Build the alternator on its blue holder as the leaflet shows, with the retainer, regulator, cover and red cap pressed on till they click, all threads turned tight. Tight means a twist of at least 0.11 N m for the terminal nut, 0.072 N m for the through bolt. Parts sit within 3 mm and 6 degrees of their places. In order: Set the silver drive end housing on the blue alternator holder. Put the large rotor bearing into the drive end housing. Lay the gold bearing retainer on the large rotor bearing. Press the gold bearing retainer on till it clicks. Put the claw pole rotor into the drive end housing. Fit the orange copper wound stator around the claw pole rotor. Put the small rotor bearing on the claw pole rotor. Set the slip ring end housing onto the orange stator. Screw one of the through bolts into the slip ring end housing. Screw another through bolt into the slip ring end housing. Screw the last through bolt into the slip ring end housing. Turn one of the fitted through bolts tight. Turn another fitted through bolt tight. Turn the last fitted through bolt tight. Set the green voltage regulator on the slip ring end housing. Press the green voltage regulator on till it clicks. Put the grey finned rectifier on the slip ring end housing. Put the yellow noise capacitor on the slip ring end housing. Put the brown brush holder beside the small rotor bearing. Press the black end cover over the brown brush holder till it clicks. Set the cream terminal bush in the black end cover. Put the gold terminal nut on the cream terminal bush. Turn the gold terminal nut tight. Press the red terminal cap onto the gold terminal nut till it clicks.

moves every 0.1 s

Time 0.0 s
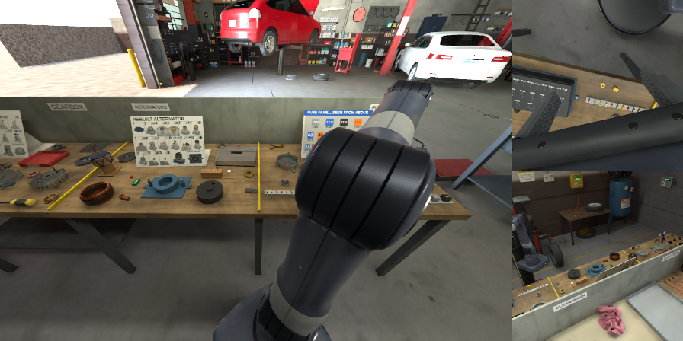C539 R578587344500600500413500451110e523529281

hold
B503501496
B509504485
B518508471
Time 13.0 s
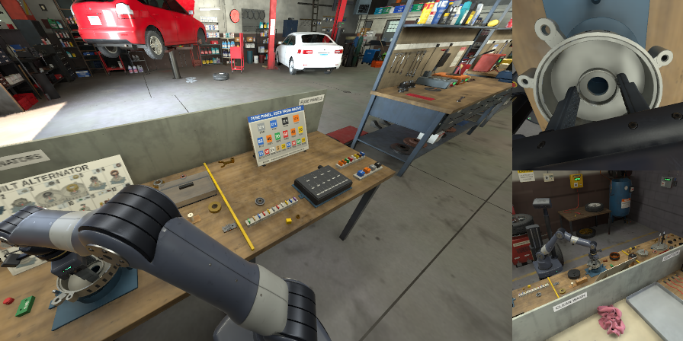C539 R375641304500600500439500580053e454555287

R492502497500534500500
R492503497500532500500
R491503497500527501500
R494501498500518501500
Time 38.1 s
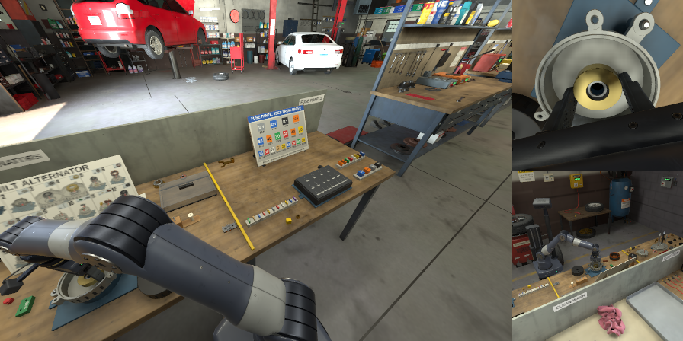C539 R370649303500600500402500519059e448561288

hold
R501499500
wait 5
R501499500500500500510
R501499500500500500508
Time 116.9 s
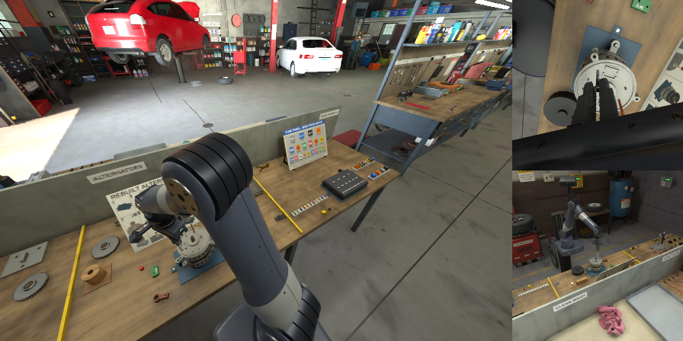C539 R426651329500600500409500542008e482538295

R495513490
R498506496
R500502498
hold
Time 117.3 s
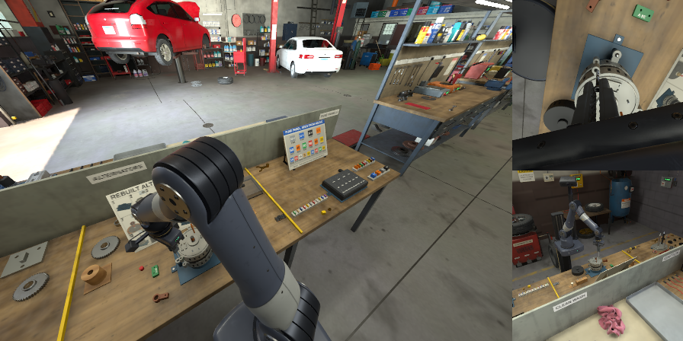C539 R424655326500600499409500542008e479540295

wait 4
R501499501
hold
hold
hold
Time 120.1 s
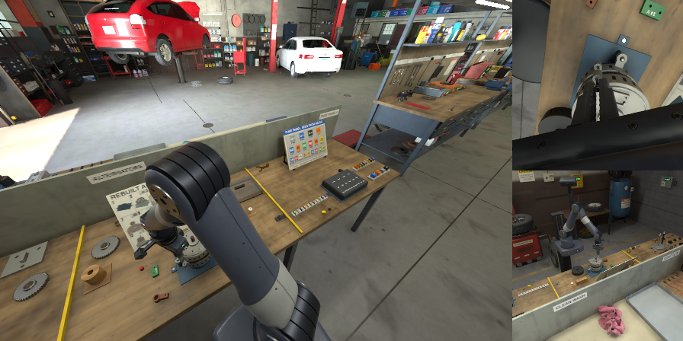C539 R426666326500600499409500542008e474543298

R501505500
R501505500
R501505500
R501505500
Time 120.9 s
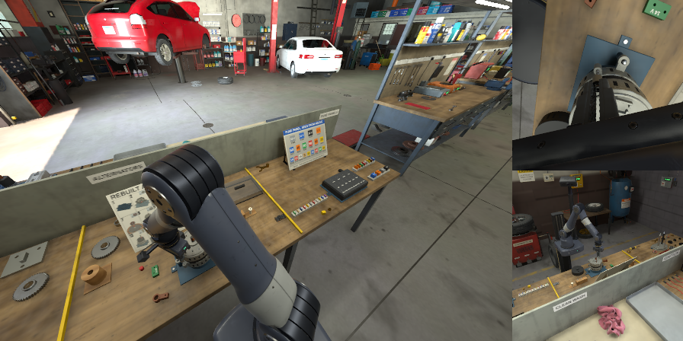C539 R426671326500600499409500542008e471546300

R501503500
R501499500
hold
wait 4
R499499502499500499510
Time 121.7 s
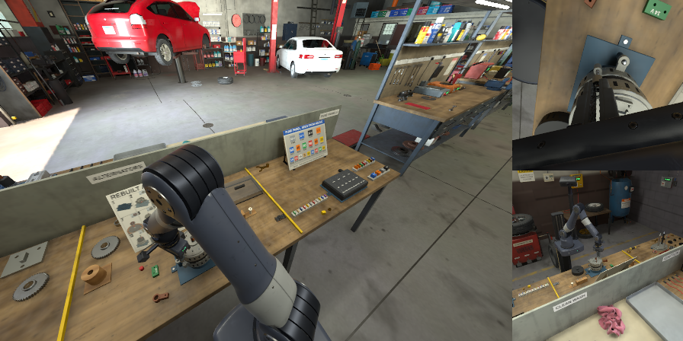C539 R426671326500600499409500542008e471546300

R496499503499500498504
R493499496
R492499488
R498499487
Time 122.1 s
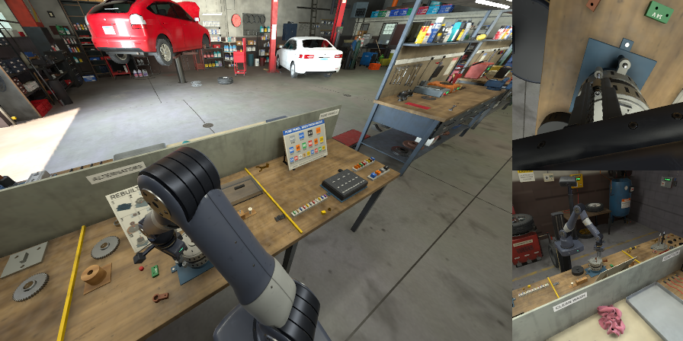C539 R424671324503600498409503542013e469547300

R507499493
R512499504
R510499513
R503499517
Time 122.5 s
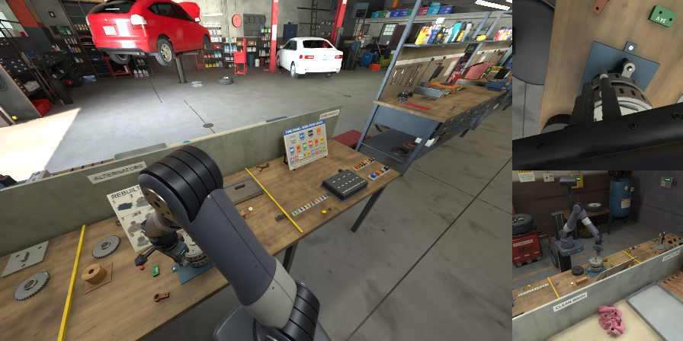C539 R426671323501600497409502542012e471546300

R496499517
R493499509
R492500490502501500500
R497499486
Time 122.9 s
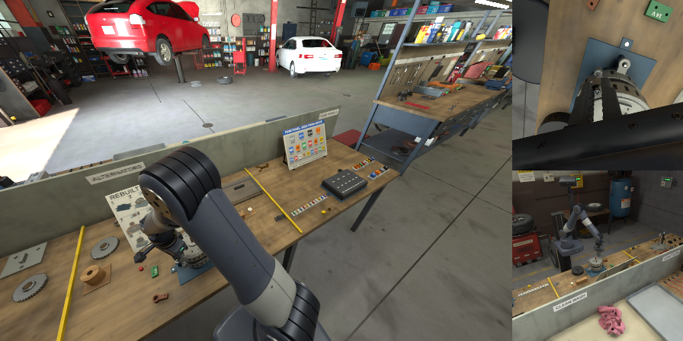C539 R424671324502600498410503543013e469547299

R506499492
R512499504
R510499514
R503499517
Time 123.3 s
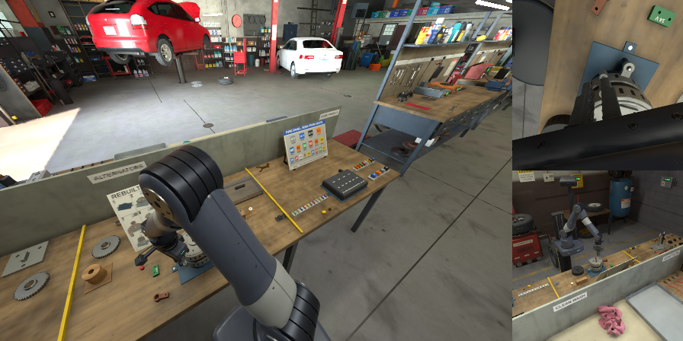C539 R426671323501600498409502542012e472545300

R497500517
R494500505
R491499488
R497499486
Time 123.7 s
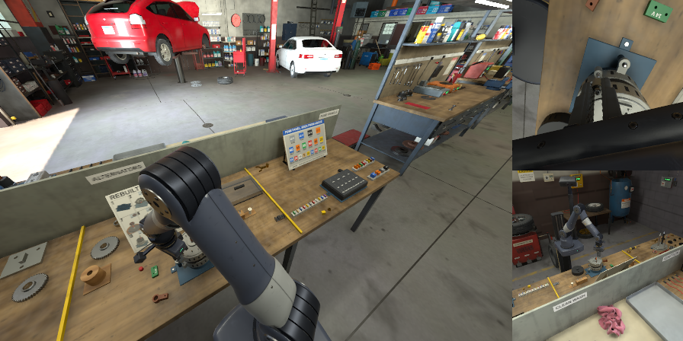C539 R424671324502600498410503543013e469547299

R506499493
R512499504
R510499513
R504499517
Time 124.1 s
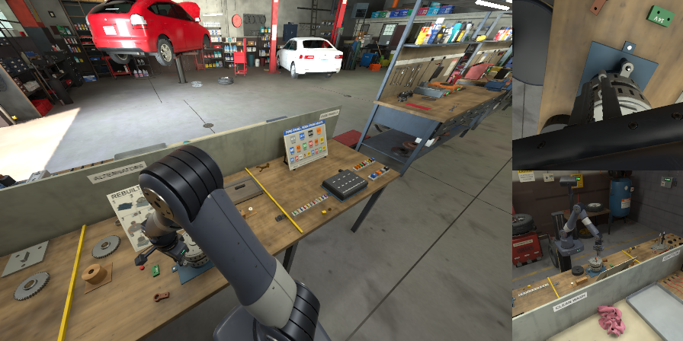C539 R426671324500600498409501542013e472545300

R498499513
R491500497
R490500486
R497499485
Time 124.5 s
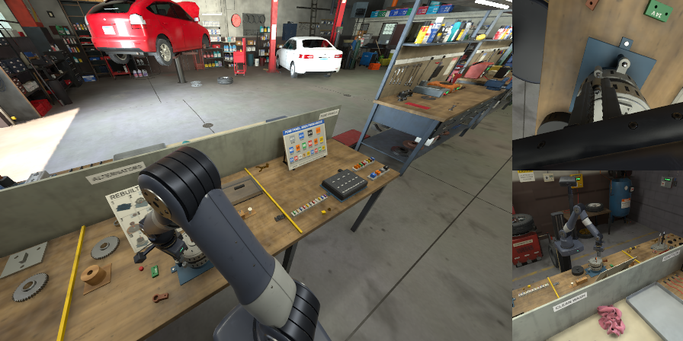C539 R424671324502600499410503543013e469547300

R506499492
R512499504
R510499514
R503500517
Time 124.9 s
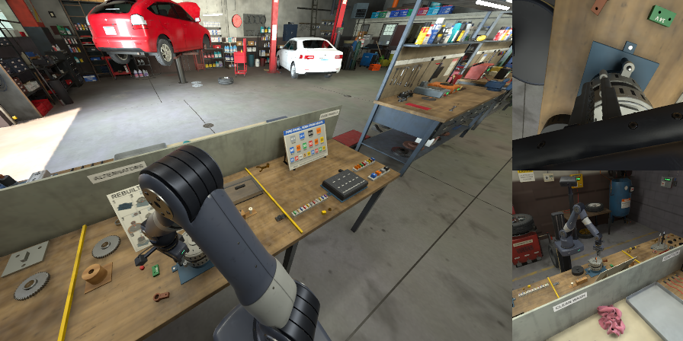C539 R426671323501600498409502542012e472545300

R496500517
R494500506
R491499488
R497499486
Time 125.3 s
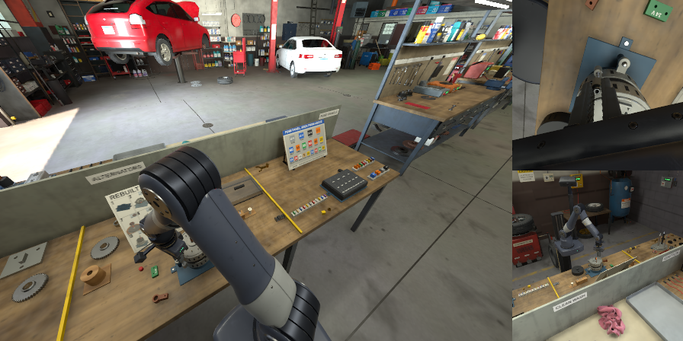C539 R424671324502600498410503543013e469547299

R506499491
R512499503
R510499513
R503499517
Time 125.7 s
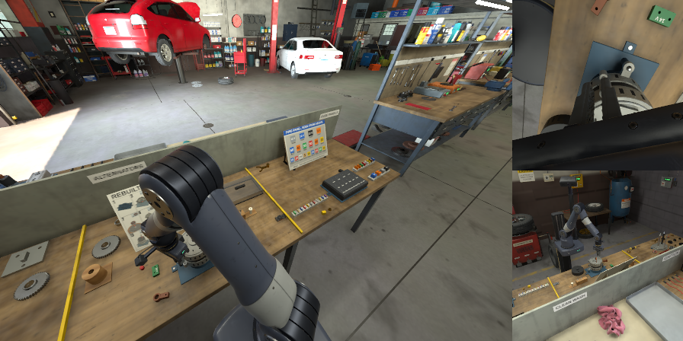C539 R426671323501600498409501542012e472545300

R497499517
R494500507
R492500489
R497499486
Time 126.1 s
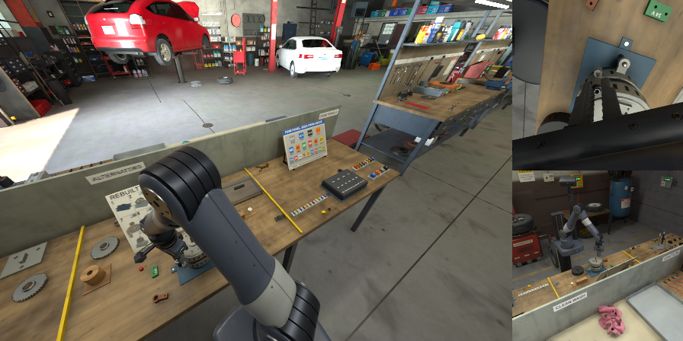C539 R424671324502600498410502543013e469547299

R506499492
R512500503
R510499513
R503499517
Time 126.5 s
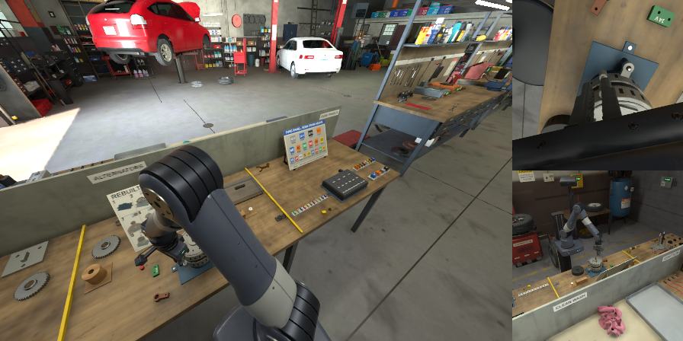C539 R426671323500600498409501542013e472545300

R497500517
R493500501
R491499487
R497499486
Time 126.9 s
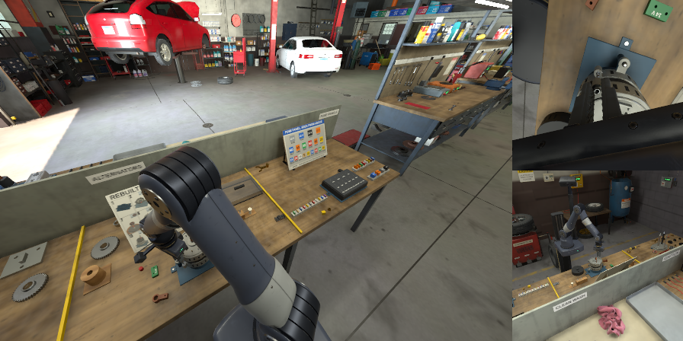C539 R424671324502600498410502543013e469547300

R506499492
R511499503
R511499512
R510499514
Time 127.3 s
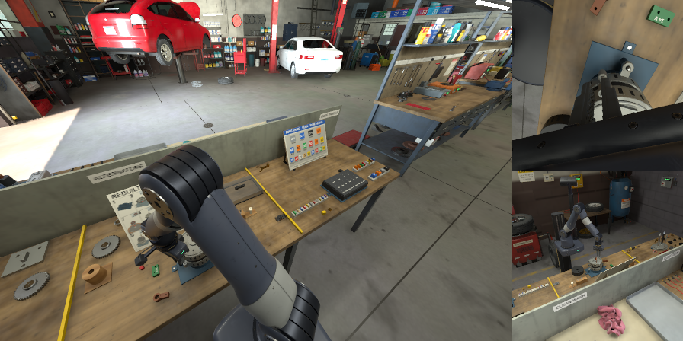C539 R426671324500600498409501542014e472545300

hold
hold
hold
R499500501
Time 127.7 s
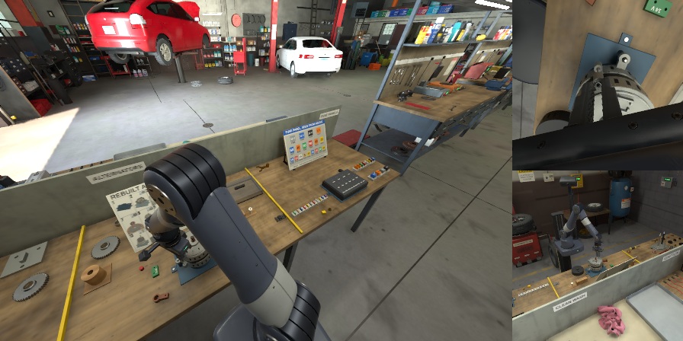C539 R427671326500600499410500543013e472545300

R493500502
R490500495
R491500486
R497499486
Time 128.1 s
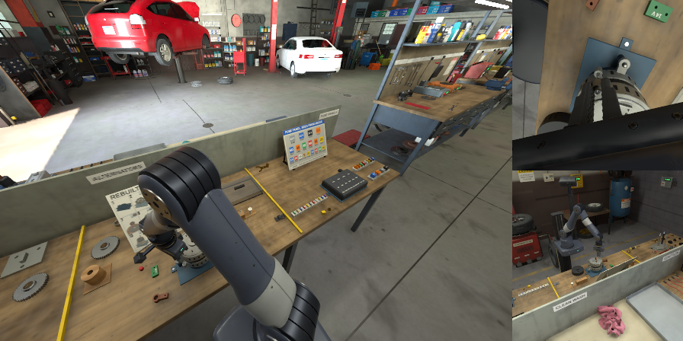C539 R424671324502600499410502543013e469547299

R506499493
R512499504
R510499513
R503499517
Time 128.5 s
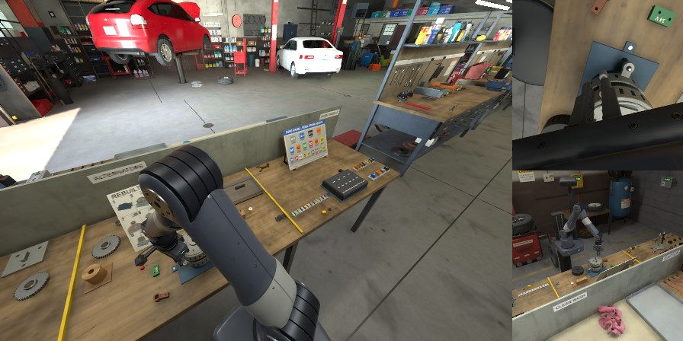C539 R426671323501600498409502542012e471545300

R497499517
R493499502
R491500487
R497500485
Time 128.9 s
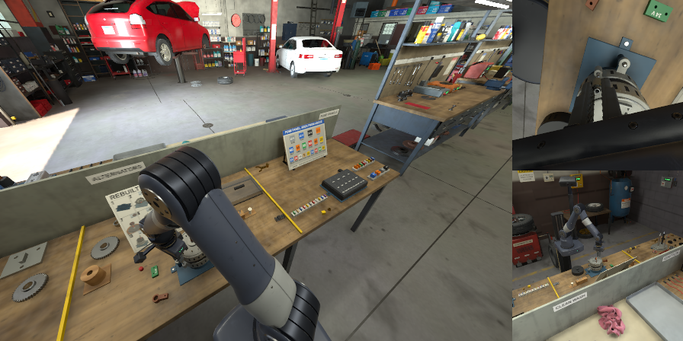C539 R424671324502600498410503543013e469547299

R506499492
R511499504
R510499514
R503499517
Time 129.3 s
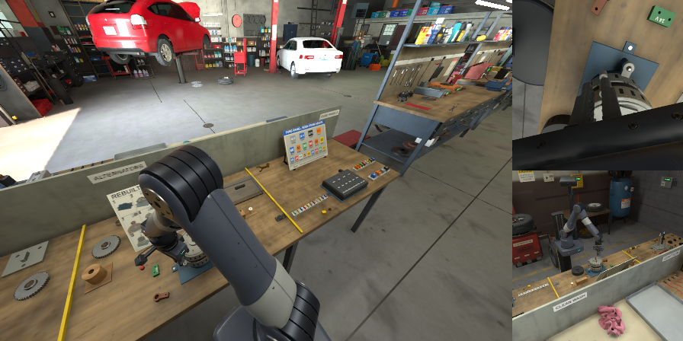C539 R426671323500600498409501542013e472545300

R497500517
R493500501
R491499487
R497499486
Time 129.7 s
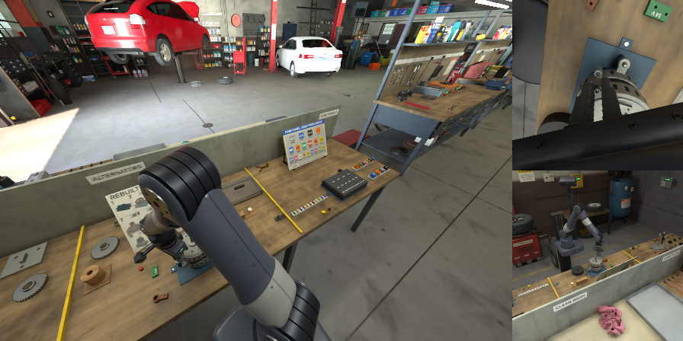C539 R424671324502600498410502543013e469547300

R506499493
R512499503
R510499513
R504500517
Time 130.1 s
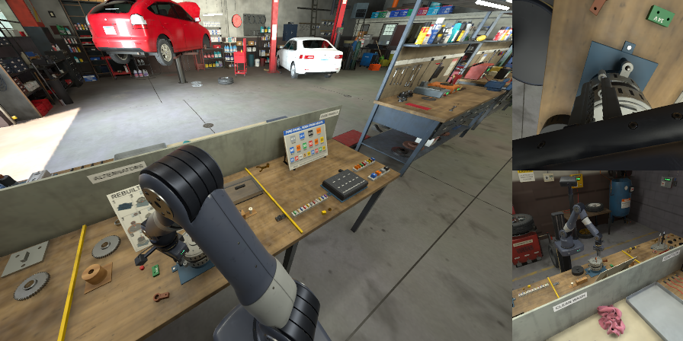C539 R426671324500600499409501542013e472545300

R498500512
R491499496
R490499486
R497499486
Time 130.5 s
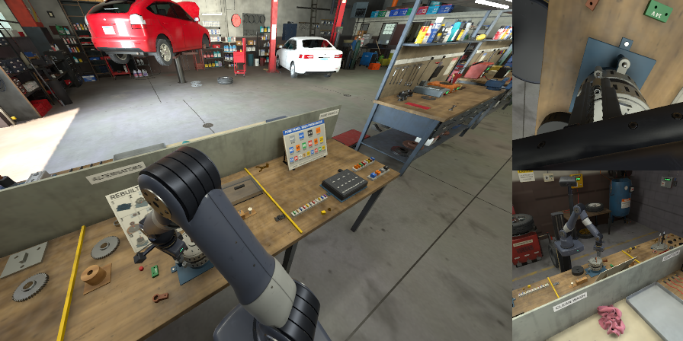C539 R424671324502600499410503543013e469547300

R506499492
R512499504
R510499514
R503499517
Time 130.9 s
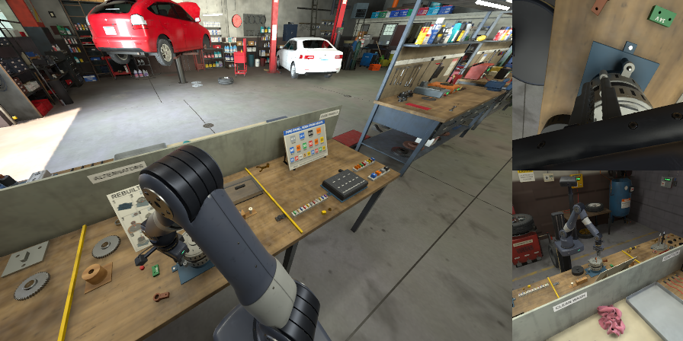C539 R426671323501600497409502542012e471545300

R496500517
R494500508
R492500490
R497500486
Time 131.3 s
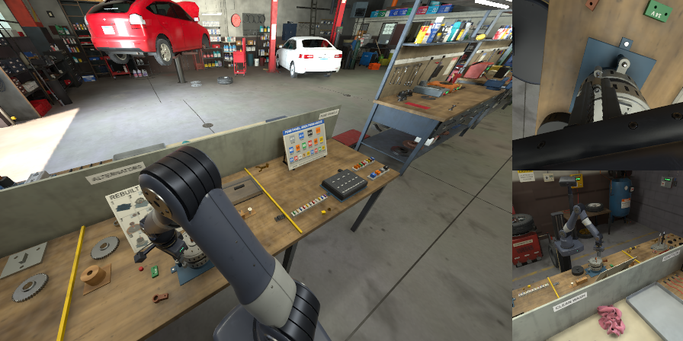C539 R424671324502600498410503543013e469547300

R506499492
R512499504
R510499513
R505500513
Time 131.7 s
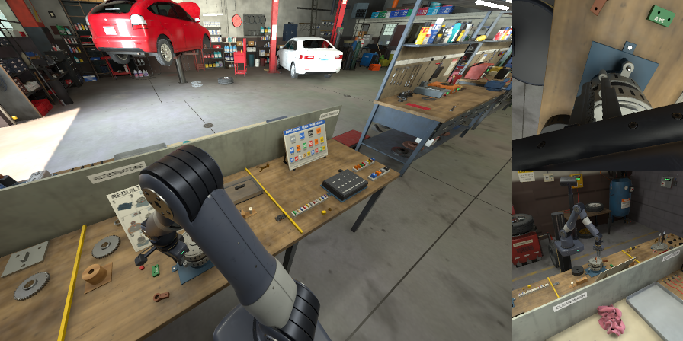C539 R426671324500600498409501542013e472545300

R502500509
R499500501
R499500499
hold
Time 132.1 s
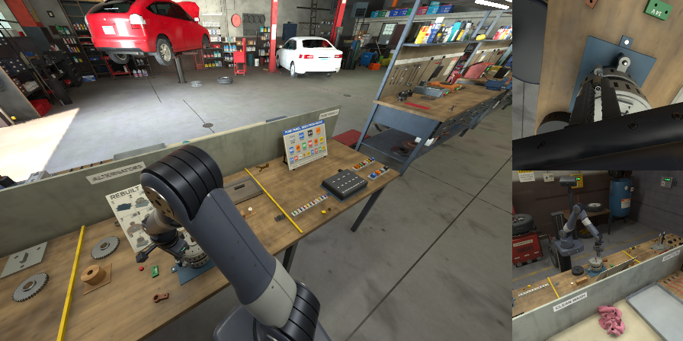C539 R425671325501600499410501543012e470546300

hold
hold
hold
R503483503500498500500
R507467509500494500511
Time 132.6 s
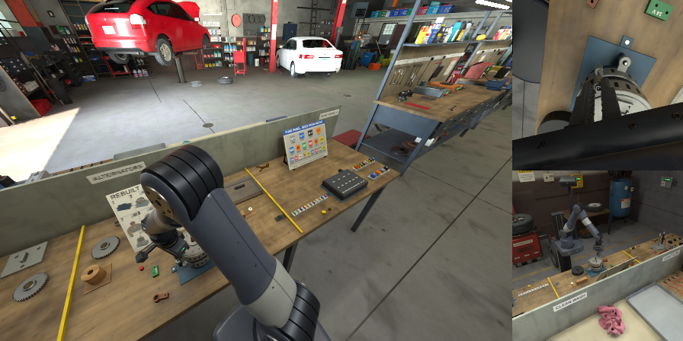C539 R426669326502600499409502542012e472545299

R516462523500485500500
R525466536499475500500
R530470545499468500500
R532478548500464499500
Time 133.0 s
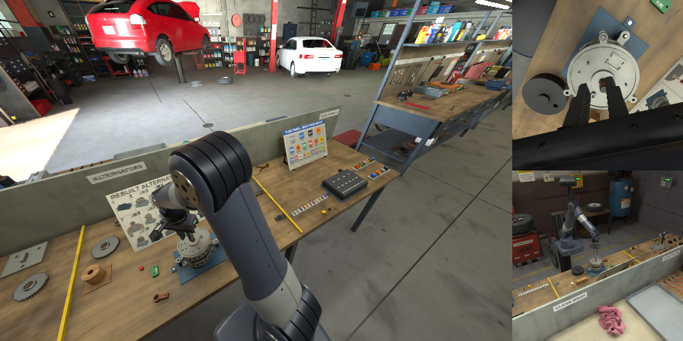C539 R435654340501600498400501509023e484539300

R533494549500461499500
R533510549500459500500
R531524546500458500500
R529533543500457500500
